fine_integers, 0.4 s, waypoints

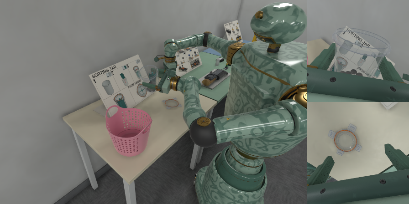R 405 -412 949, 0 1 -100, 20 -98 -1, 110. L 541 -157 1090, 86 -50 -1, -46 -80 39, 86. Base. Camera 566 625 1483, -5 -82 -57, -100 5 1
40465,-41158,94858,-31119,-3197,-9,11000,54115,-15657,108996,18664,-1161,16576,8551,0,0,0

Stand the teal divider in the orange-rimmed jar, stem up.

44688,-50969,94979,-31271,-2137,-109,11000,61409,-10056,108899,18829,3976,15277,7700,5,-13,-2
